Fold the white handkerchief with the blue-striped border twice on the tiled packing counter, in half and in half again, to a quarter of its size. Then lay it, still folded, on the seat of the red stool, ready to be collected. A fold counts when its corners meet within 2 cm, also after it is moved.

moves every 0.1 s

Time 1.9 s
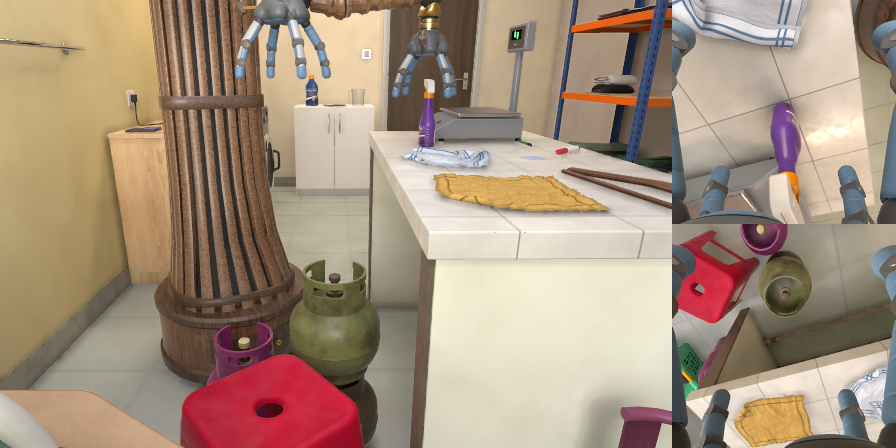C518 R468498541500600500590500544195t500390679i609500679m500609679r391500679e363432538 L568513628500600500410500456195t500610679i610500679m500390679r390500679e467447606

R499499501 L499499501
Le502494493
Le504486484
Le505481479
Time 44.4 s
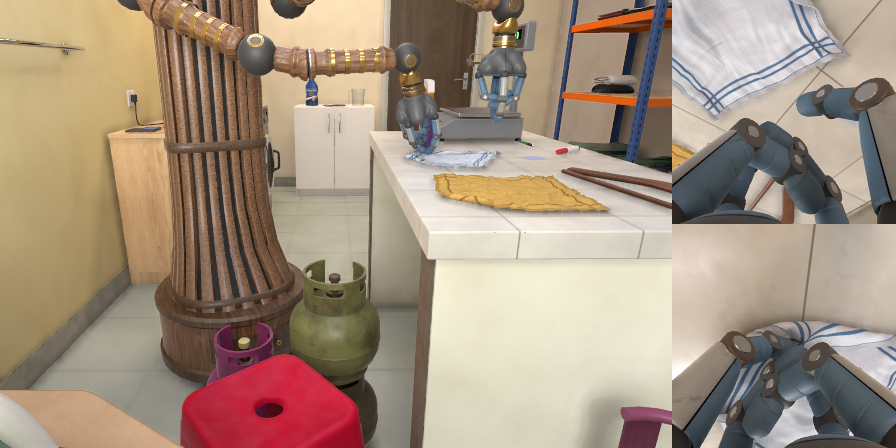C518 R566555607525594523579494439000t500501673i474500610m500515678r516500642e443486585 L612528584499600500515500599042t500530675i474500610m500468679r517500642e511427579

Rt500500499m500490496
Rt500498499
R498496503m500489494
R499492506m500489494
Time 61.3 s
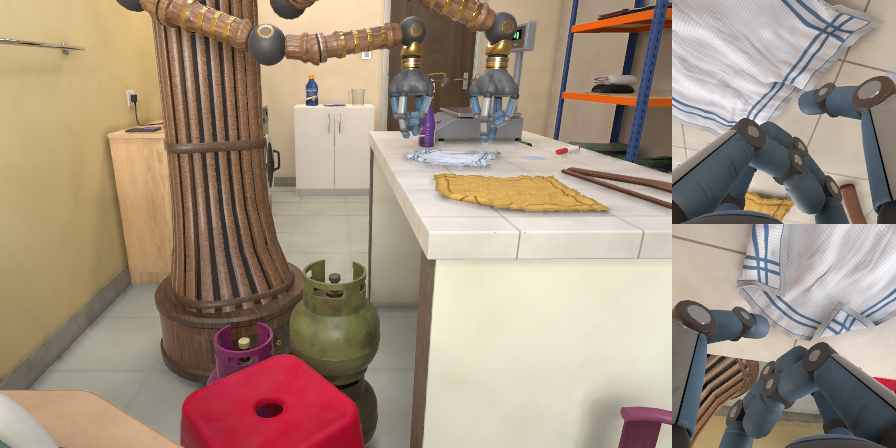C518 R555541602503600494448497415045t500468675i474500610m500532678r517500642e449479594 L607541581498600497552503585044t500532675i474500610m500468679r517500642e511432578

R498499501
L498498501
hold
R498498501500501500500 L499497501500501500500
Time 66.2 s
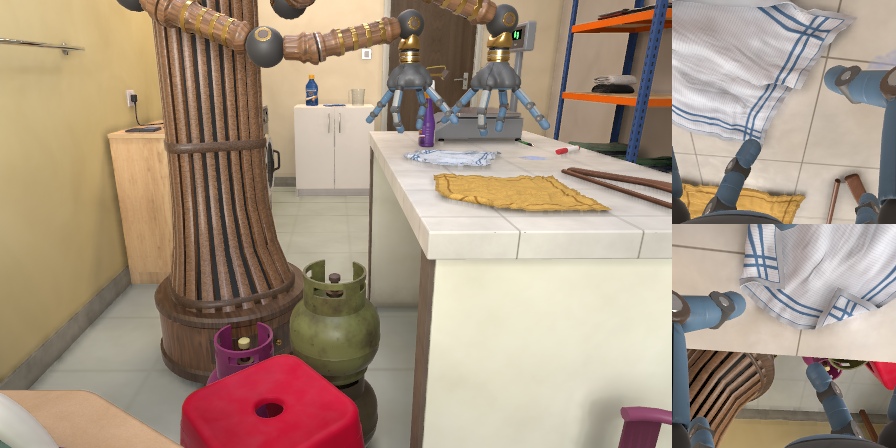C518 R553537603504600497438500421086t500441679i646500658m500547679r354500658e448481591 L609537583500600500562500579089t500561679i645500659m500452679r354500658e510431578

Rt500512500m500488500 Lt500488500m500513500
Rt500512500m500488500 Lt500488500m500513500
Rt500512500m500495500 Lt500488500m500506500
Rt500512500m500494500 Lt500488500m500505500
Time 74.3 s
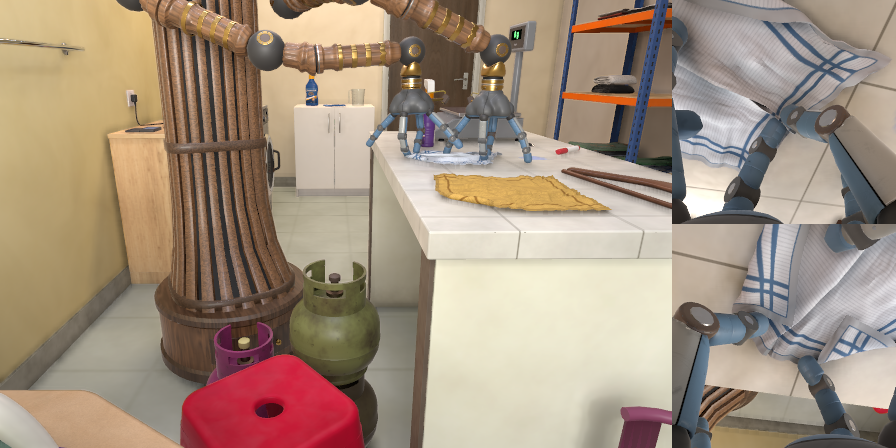C518 R556554602505600498448501415052t500465679i646500657m500536679r354500657e448483596 L606555582501600501552499585000t500509679i616500677m500490679r384500677e510443577

R500494500m500502500
R502496500500499500500m500499500
R502499500
R501500500500499500500
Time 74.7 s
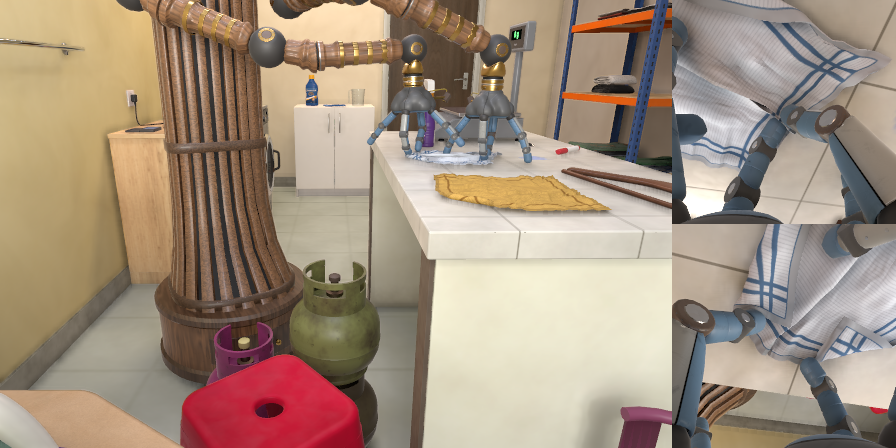C518 R557553602505600498449501414056t500462679i646500657m500538679r354500657e449481597 L606555582501600501552499585000t500509679i616500677m500490679r384500677e510443577

hold
hold
hold
R498500501t500502500m500497500
R497500502t500504500m500495500
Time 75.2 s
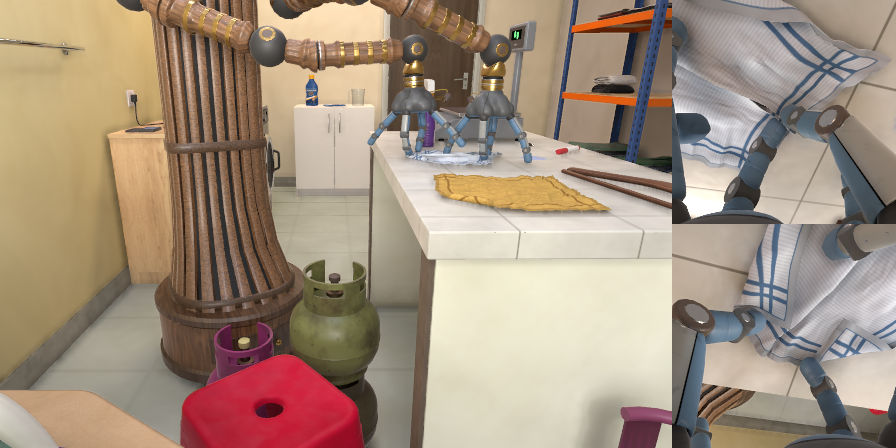C518 R557553602505600498450501414056t500462679i646500657m500538679r354500657e449480597 L606555582501600501552499585000t500509680i616500677m500490679r384500677e510443577

R497500502t500504500
R498501501t500504500m500495500
R499503500t500504499i499500501m500493498r501500501
R499503500t500513494i494500505m500481491r505500504
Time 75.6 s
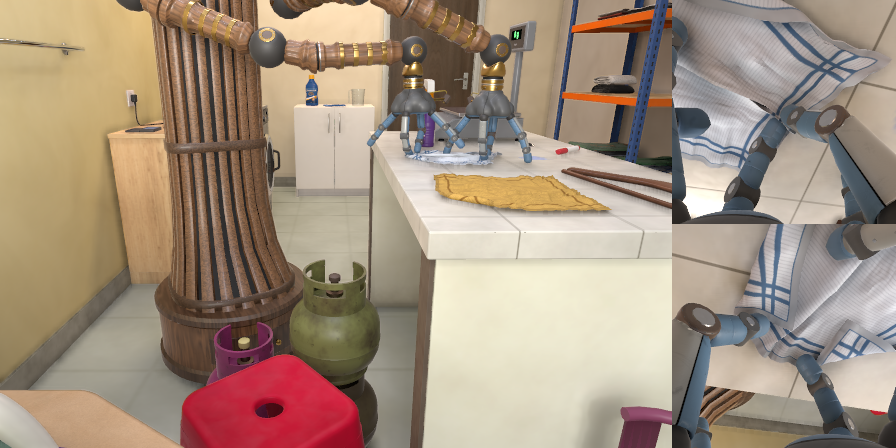C518 R557555602505600498450501414043t500468678i646500658m500531679r354500658e449481597 L606555582501600501552499585000t500509679i616500677m500490679r384500677e510443577

R498503500t500502500i500500501m500497499r500500501
R498503501t500506498i496500503m500492497r504500503
Rt500494504i503500497m500510505r497500498
Rt500494503
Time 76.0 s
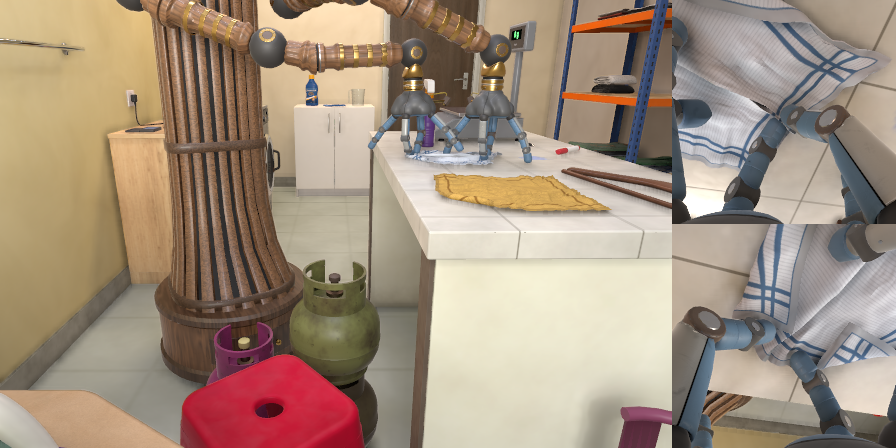C518 R557556602505600498450501414028t500475676i642500660m500523675r357500660e449481598 L606555582501600501552499585000t500509680i616500677m500490679r384500677e510443577

R498500500t500492504
Rm500505502
Rt500499502m500501502
Rt500503501m500498501
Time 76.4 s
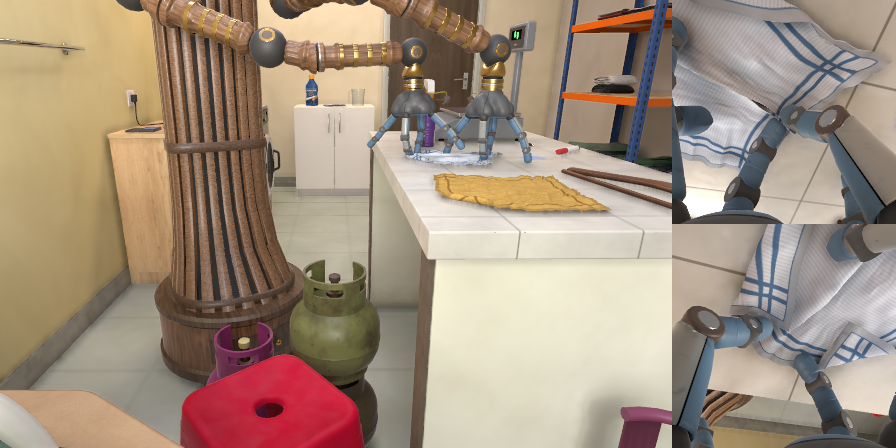C518 R557555602505600498450501414037t500472679i646500657m500528678r354500657e449481598 L606555582501600501552499585000t500509680i616500677m500490679r384500677e510443577

Rt500504500m500497501
Rt500505500m500496501
Rt500505500m500496501
Rm500497501
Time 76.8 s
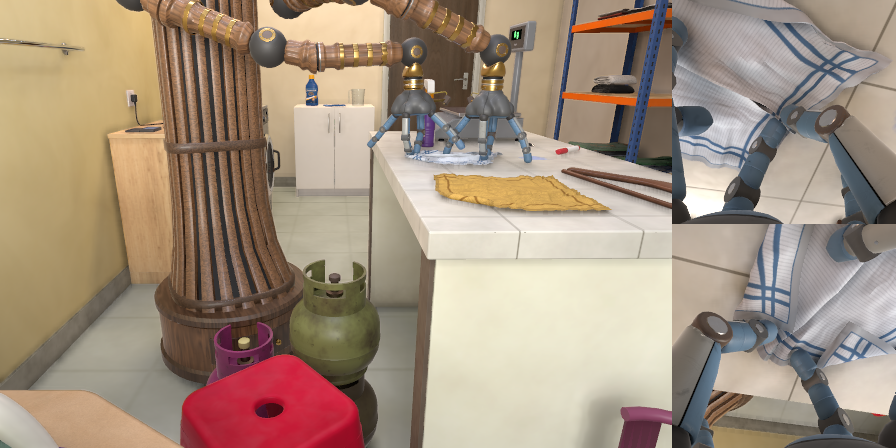C518 R557555602505600498450501414024t500478679i646500657m500522678r354500657e449481598 L606555582501600501552499585000t500509680i616500677m500490679r384500677e510443577

Rt500504500m500496500
Rt500504500m500496500
Rt500504501
Rt500504501m500497501
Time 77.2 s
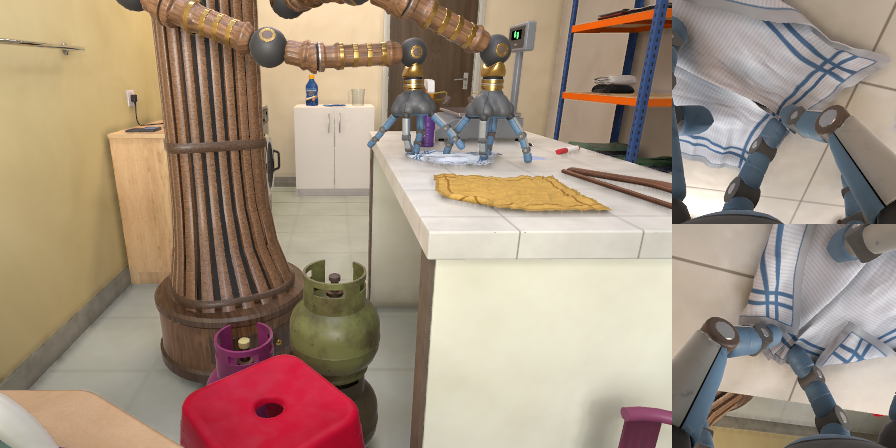C518 R557555602505600498450501414015t500483678i646500657m500518678r354500657e449481598 L606555582501600501552499585000t500509679i616500677m500490679r384500677e510443577

Rt500504501m500497501
Rt500505500m500496501
Rt500505500m500496500
Rt500505500m500496500
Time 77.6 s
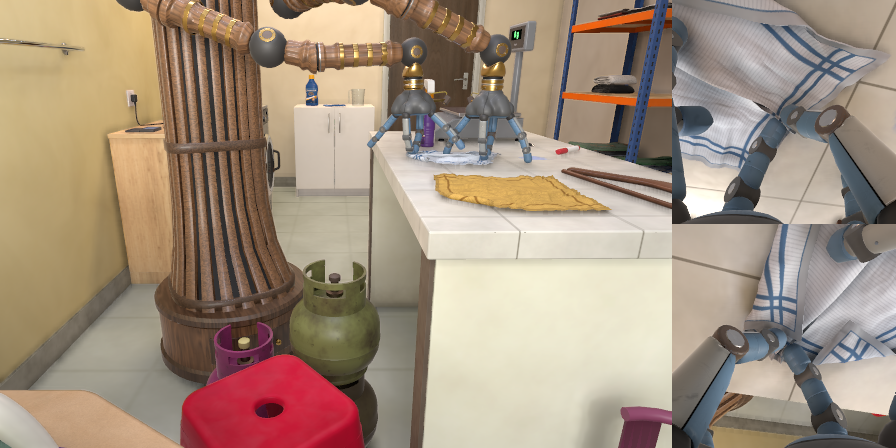C518 R557555602505600498450501414002t500490679i646500657m500512678r354500657e449481598 L606555582501600501552499585000t500509680i616500677m500490679r384500677e510443577

Rt500504500m500496500
Rt500504500
Rt500505501m500496500
Rt500506499i500500501m500495497
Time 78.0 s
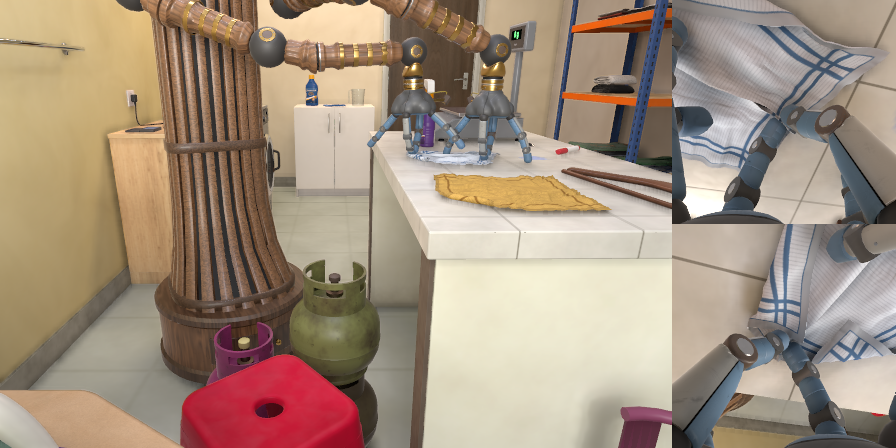C518 R557555602505600498450501414000t500494680i646500657m500511680r354500657e449481598 L606555582501600501552499585000t500509679i616500677m500490679r384500677e510443577

Rt500514491i497500503m500480488r503500503
Rt500522484i493500506m500468478r507500506
Rt500524482i492500506m500464474r509500508
Ri492500506r508500506
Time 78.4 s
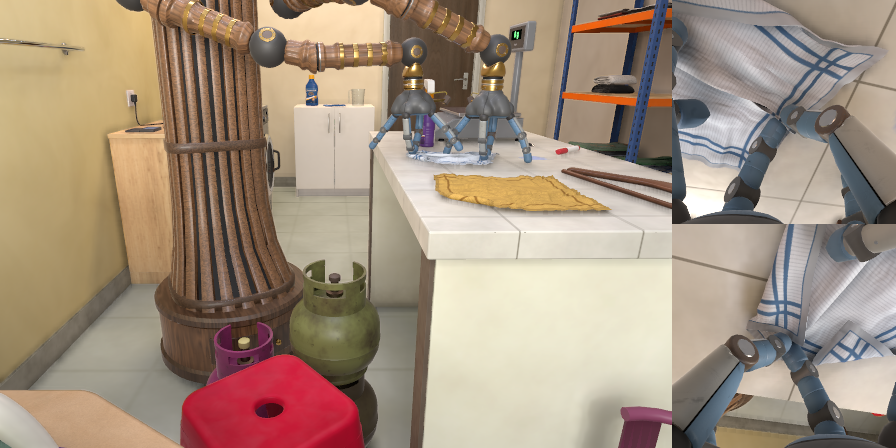C518 R557555602505600498450501414000t500497678i640500662m501508678r360500662e449481598 L606555582501600501552499585000t500509680i616500677m500490679r384500677e510443577

Ri492500506r508500506
Ri492500505r507500505
Ri492500505r503500502
Rt500523484i492500505
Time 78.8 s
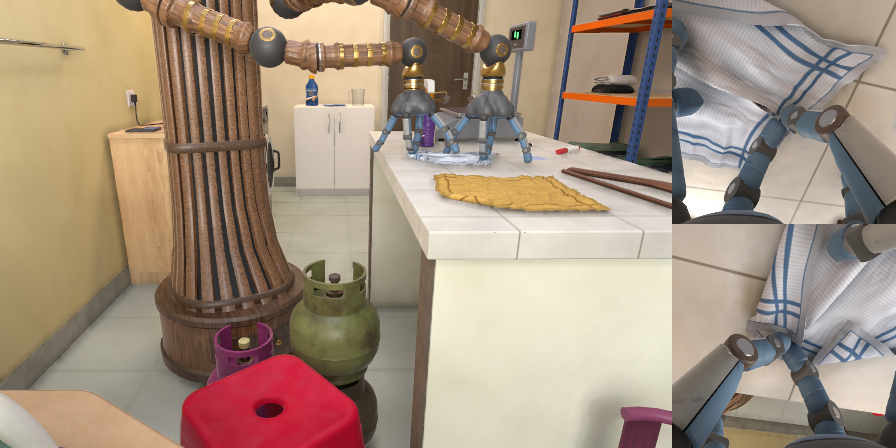C518 R557555602505600498450501414000t500496679i629500669m501508678r373500672e449481598 L606555582501600501552499585000t500509680i616500677m500490679r384500677e510443577

Ri492500505r497500498
Rt500516488i498500501m499475481r495500496
R498504500t500496496i510500494m499498494r490500493
Rt500478500i516500489m499521502r484500488
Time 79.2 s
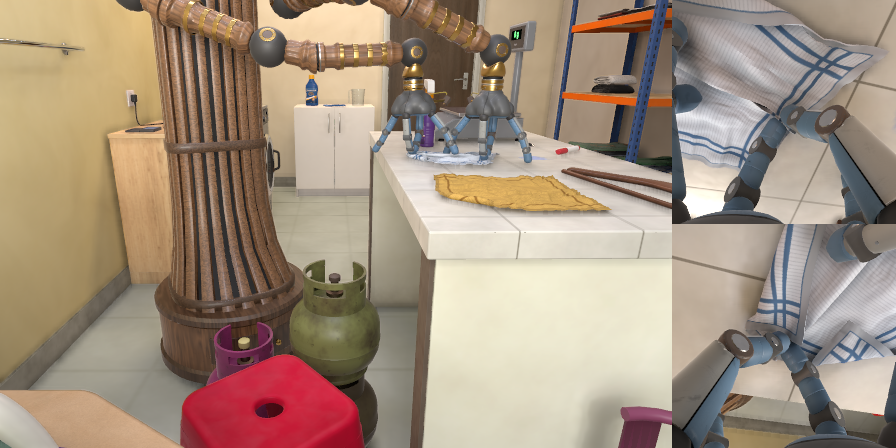C518 R557556602505600498450501414000t500493676i631500669m500509676r369500670e449481598 L606555582501600501552499585000t500509679i616500677m500490679r384500677e510443577

Rt500473502i515500489m499525502
Rt500472504i512500491m500528503r492500494
Rt500479502m500523502r495500495
R497503501t500485501i504500497m500518502r496500496
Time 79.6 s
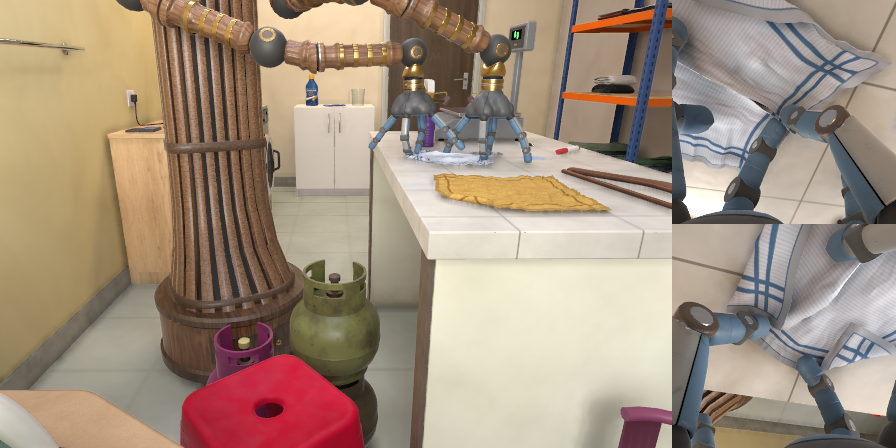C518 R557556602505600498450501414045t500468677i645500658m500532677r358500661e449481598 L606555582501600501552499585000t500509680i616500677m500490679r384500677e510443577

Rm500514502
Rt500500501i499500501m500501500r499500499
R497500500t500498502i499500500m500504502r499500499
R497497500t500500501i499500501m500498500r501500501
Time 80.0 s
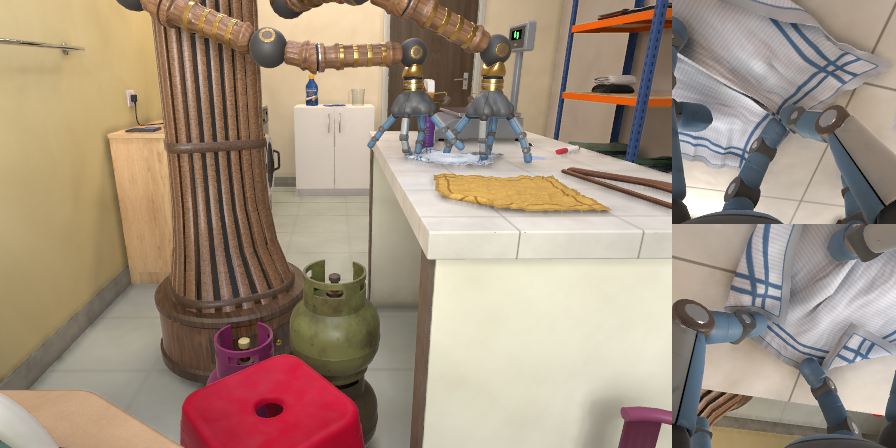C518 R557556602505600498450501414054t500464678i644500660m500537677r355500658e449481598 L606555582501600501552499585000t500509679i616500677m500490679r384500677e510443577

R498495500t500505498i496500503m500490497r506500505
R498493501t500508497i493500505m500487496r508500506
R498493501t500495502i495500504m500505503r501500501
Rt500492503i506500495r495500496
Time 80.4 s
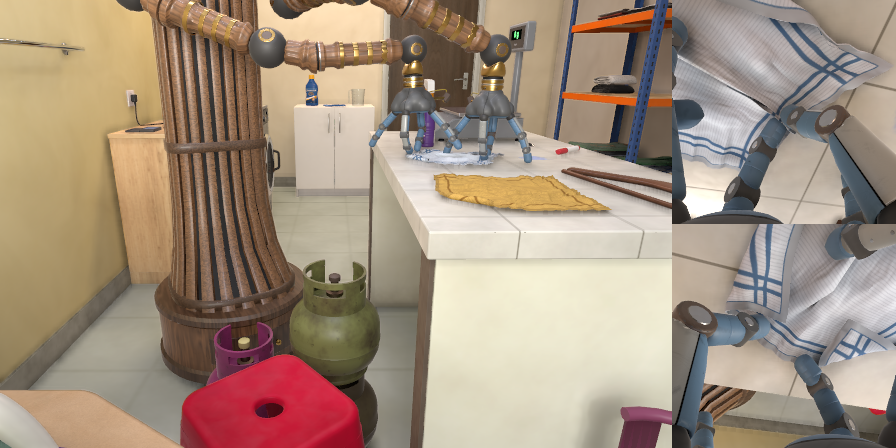C518 R557553602505600498450501414048t500465677i638500664m500532677r359500661e449481597 L606555582501600501552499585000t500509679i616500677m500490679r384500677e510443577

hold
hold
hold
R499502500r499500499
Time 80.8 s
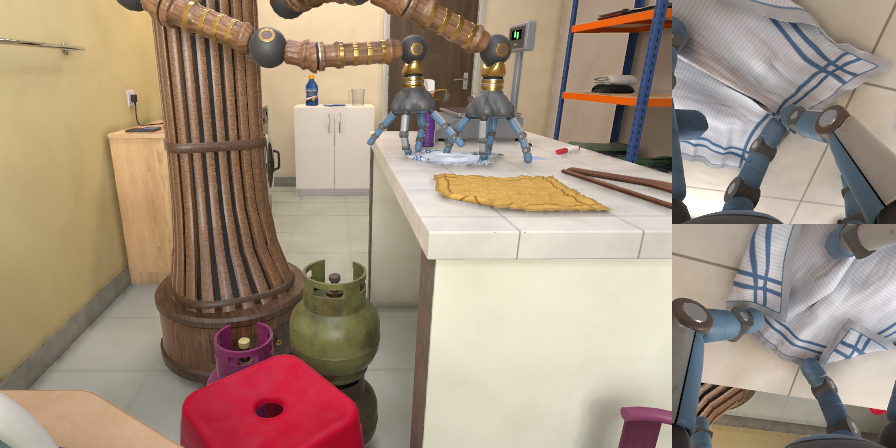C518 R557554602505600498450501414059t500461679i646500658m500539679r355500658e449481597 L606555582501600501552499585000t500509680i616500677m500490679r384500677e510443577

R500505500
R500506500
R499505500
R498505501m500501500
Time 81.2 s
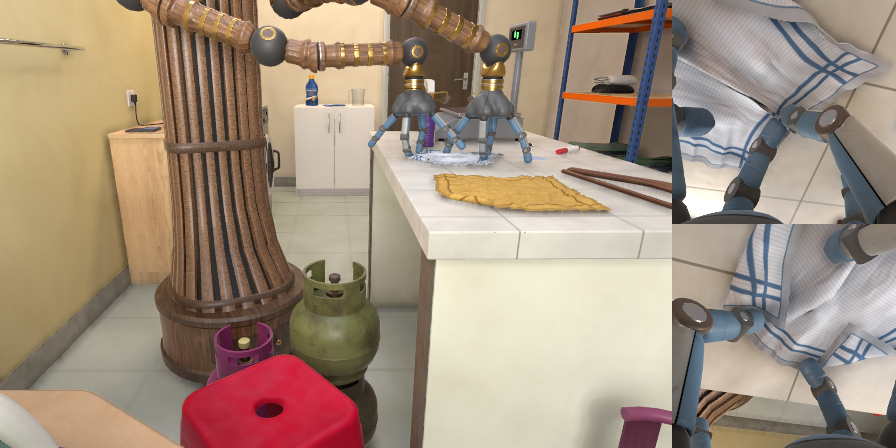C518 R558555602505600498450501414058t500461679i646500658m500538678r354500657e450480598 L606555582501600501552499585000t500509680i616500677m500490679r384500677e510443577

hold
Rm500502501
Rt500499501
Rt500501501m500500501
Rt500504501m500497501
Rt500504500
Rt500505500m500496501
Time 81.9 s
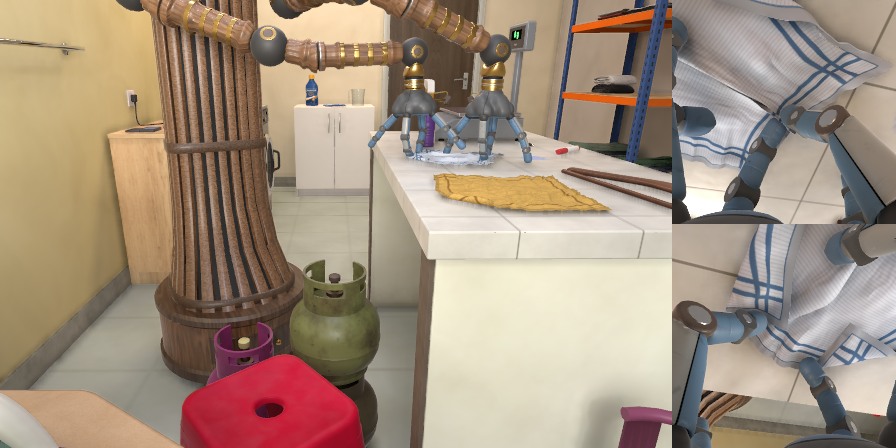C518 R558555602505600498450501414052t500465679i646500658m500536678r354500657e450480599 L606555582501600501552499585000t500509679i616500677m500490679r384500677e510443577

Rt500505500m500496501
Rm500497501
Rt500504501m500496501
Rt500504501m500497501
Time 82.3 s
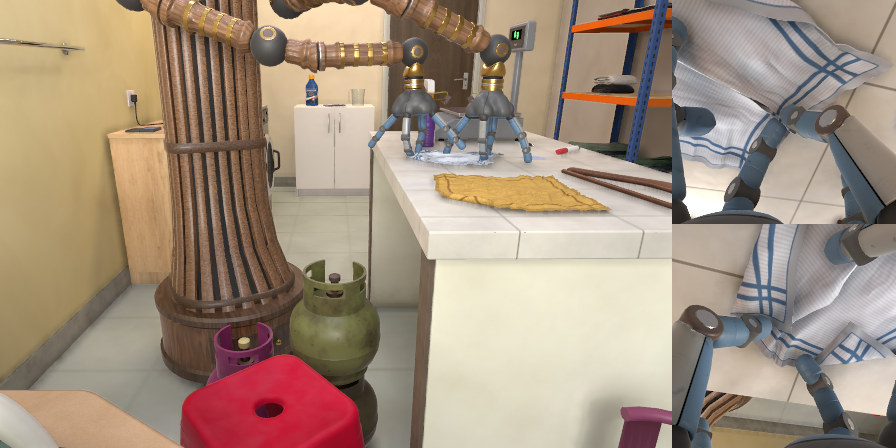C518 R558555602505600498450501414042t500470678i646500658m500531678r354500657e450480599 L606555582501600501552499585000t500509679i616500677m500490679r384500677e510443577

Rt500504501m500496501
Rt500505500m500496500
Rt500505500m500496500
Rt500505500m500496500
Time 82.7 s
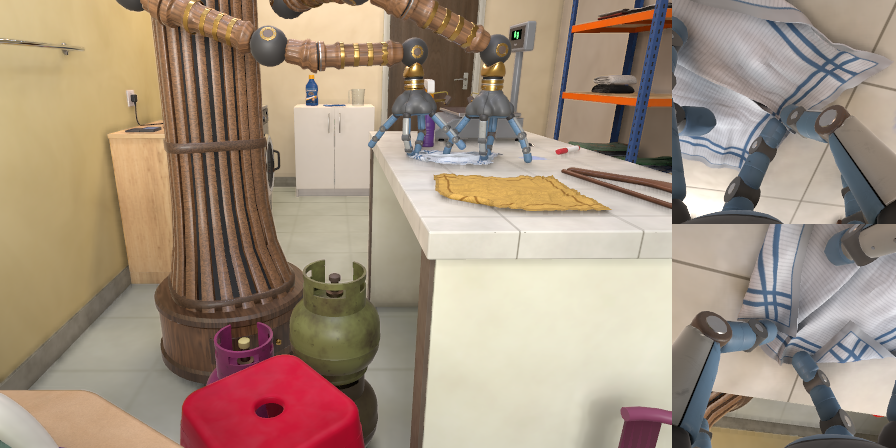C518 R558555602505600498450501414027t500478678i646500658m500525678r354500657e450480599 L606555582501600501552499585000t500509679i616500677m500490679r384500677e510443577

Rt500504501m500497501
Rt500503501m500497501
Rt500503501m500497501
Rt500504501m500497501
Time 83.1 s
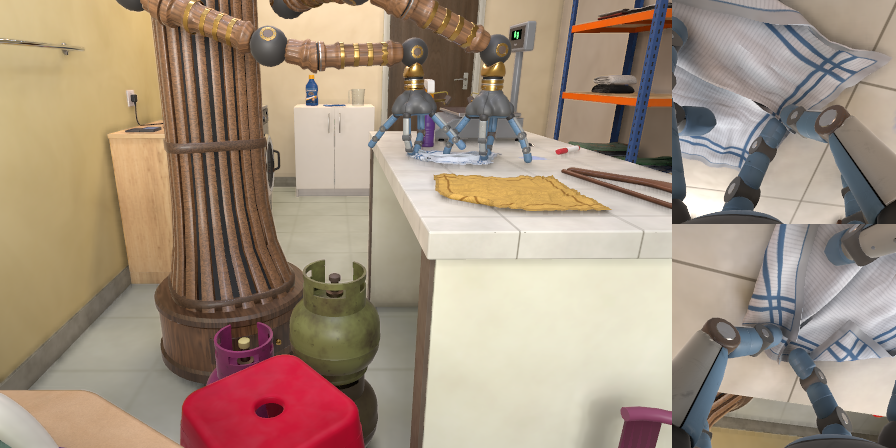C518 R558555602505600498450501414016t500484678i646500658m500520678r354500657e450480598 L606555582501600501552499585000t500509680i616500677m500490679r384500677e510443577

Rt500504501m500497501
Rt500504501m500497501
Rt500504501m500496501
Rt500504501m500496501
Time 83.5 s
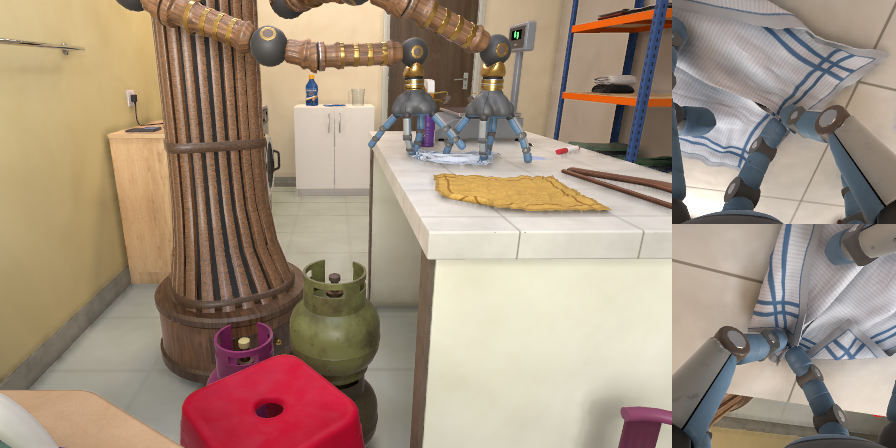C518 R558555602505600498450501414004t500491679i646500658m500515678r354500657e450480598 L606555582501600501552499585000t500509679i616500677m500490679r384500677e510443577

Rt500504500m500496500
Rt500503501m500495500
Rt500509495i498500501m500488493r503500502
Rt500518488i495500504m500475484r507500506
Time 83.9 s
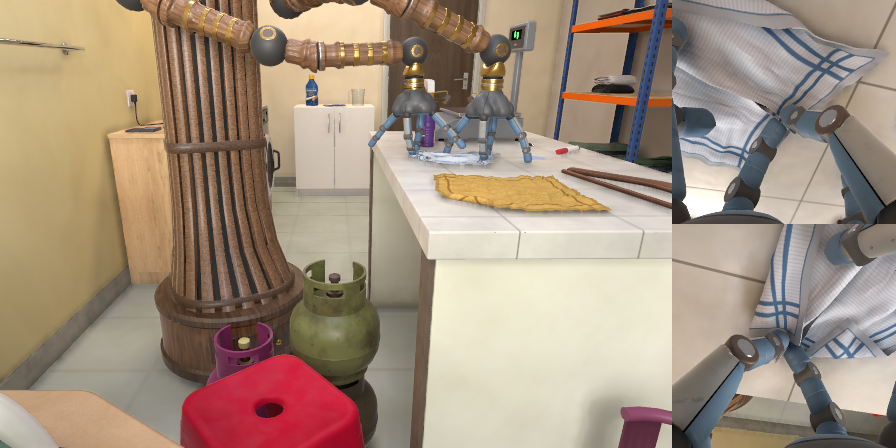C518 R558555602505600498450501414000t500493680i645500658m500513680r355500658e450480598 L606555582501600501552499585000t500509680i616500677m500490679r384500677e510443577

Rt500526482i492500506m500464474r508500506
Ri492500506r508500506
Ri492500506r508500506
Ri492500506r508500505
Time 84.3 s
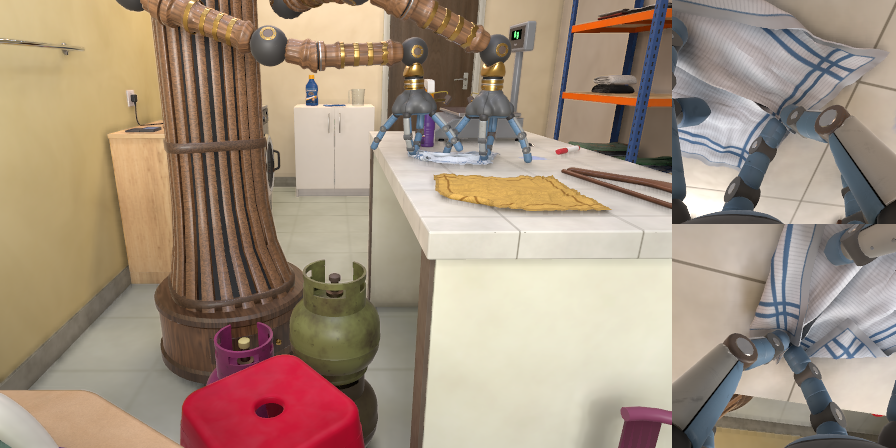C518 R558555602505600498450501414000t500494680i636500665m500513679r364500665e450480599 L606555582501600501552499585000t500509680i616500677m500490679r384500677e510443577

Ri492500505r508500505
R496503500i492500505r508500505 L499501501
R495493499i492500505r508500504 L498491502500499500500
R494480499500499500500i492500505r508500504 L497478503500498500500
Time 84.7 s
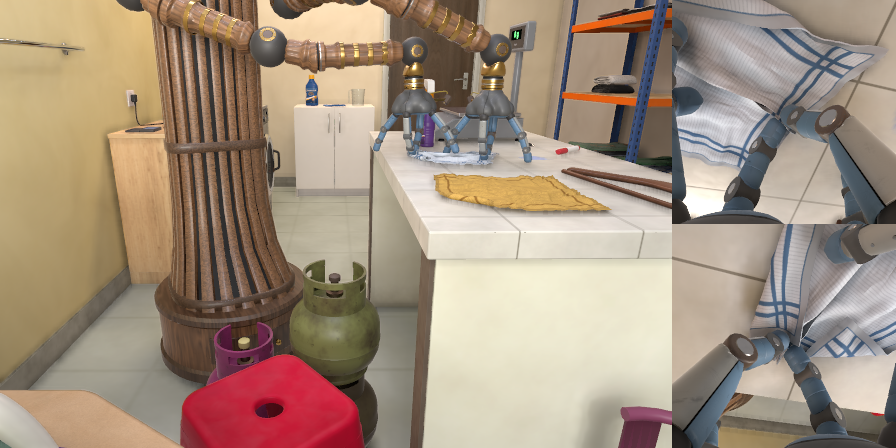C518 R558555602505600498450501414000t500494680i628500671m500513679r373500671e449481597 L606555582500600501552499585000t500509680i616500677m500490679r384500677e509442577

R493469498500497500500i491500504r507500504e500498496 L495468503499497500500e497482498
R490464498500496500500i493500504e499493487 L493464504499496500500e497479499
R487464496500493500500i494500503r504500503 L491463506500494500500e495481498
R484465489500491501500r504500502 L489464506500491500500e492483497
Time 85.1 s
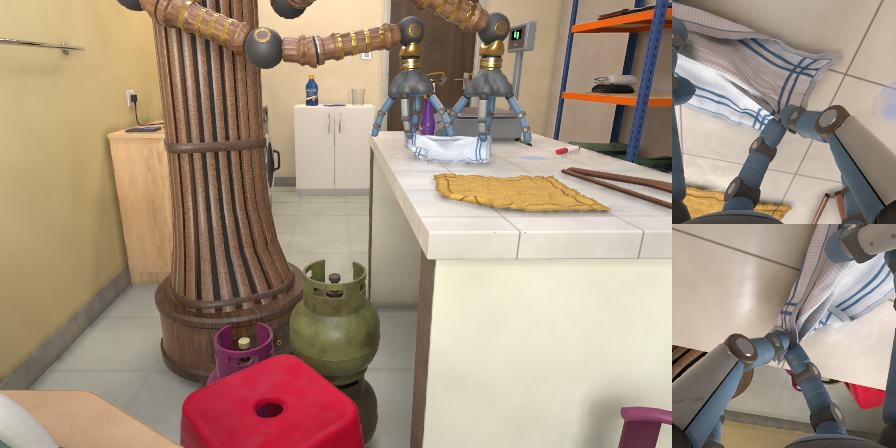C518 R554540600506600498456501410000t500494680i618500676m500513680r381500675e447482590 L604539584501600500546500589000t500509680i616500677m500490679r384500677e505432575

R482467483501488501500 L486467505500488501500e490483497
R480470478501485501500 L485470506500485501500e489484497
R480476476500484501500 L483477506500484500500e488490496
R481482476500483501500 L483482506501484500500e489490497
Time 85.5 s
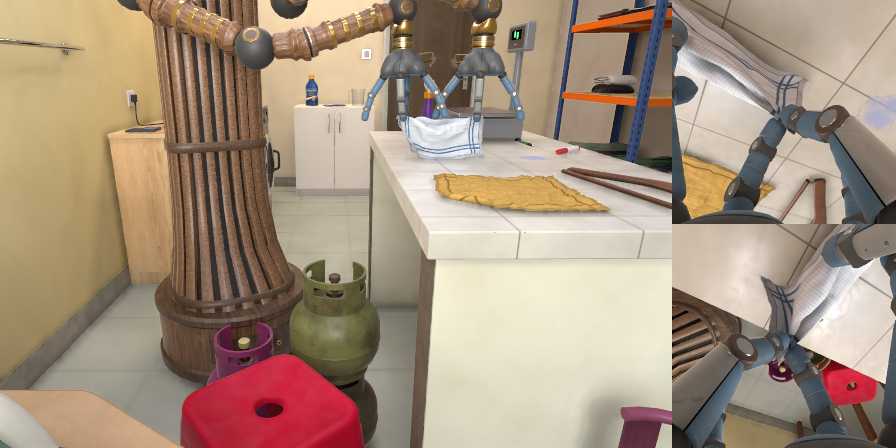C518 R547527591506600500476501403000t500494680i616500677m500513680r384500677e442482579 L598527586501600499525500597000t500509680i616500677m500490679r384500677e498423573

R481488476500484501500 L483487505501484501500e492488499
R482492477500485500500 L485490504500485501500e497483502
R485496481500487500500 L487495504500488500500e497489501
R489498486500491501500 L490497504501491500500
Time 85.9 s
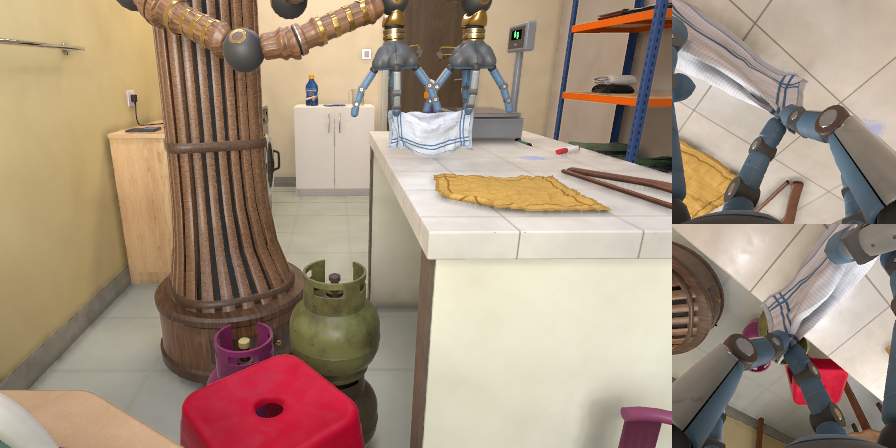C518 R540523581506600501499501400000t500494680i616500677m500513680r384500677e436484570 L592523588500600500503500600000t500509679i616500677m501490679r384500677e494416573

R494499493500496501500
L498499501500499500500
hold
hold
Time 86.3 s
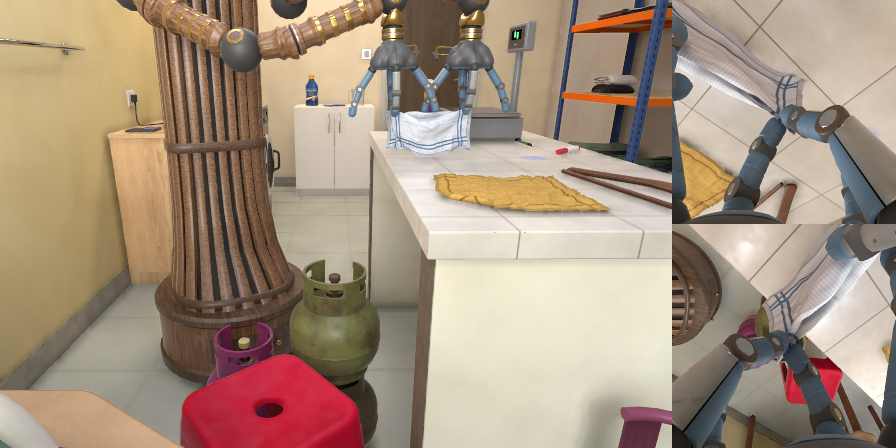C518 R539523579505600501503501400000t500494680i616500677m500513680r384500677e436484568 L591523588500600500499500600000t500509679i616500677m501490679r384500677e493416572

R498498500500500500500
hold
hold
hold
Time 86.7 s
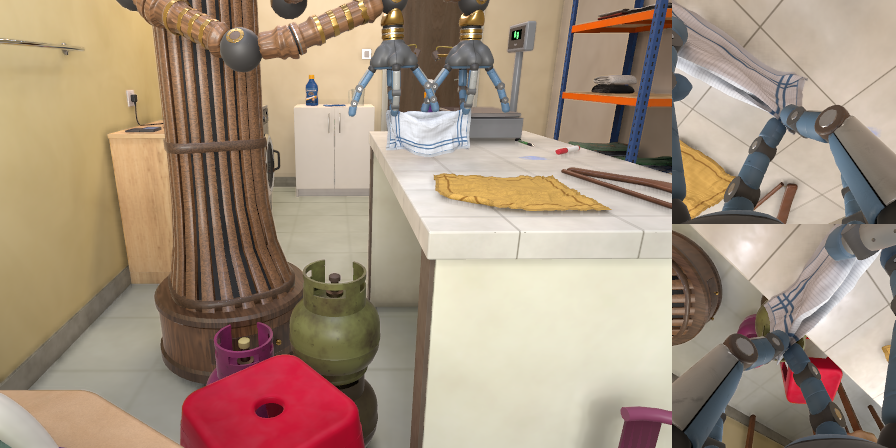C518 R538523579505600501503501400000t500494680i616500677m500513680r384500677e436484568 L590523588500600500499500600000t500509679i616500677m501490679r384500677e493416572

R489500494500495500500 L487499502500495500500
R479499486500490500500 L473499504500490500500
R471499478500487500500e477504472 L462498505500487500500e474495493
R468499475500484500500e473495462 L457498506500484500500e470493493
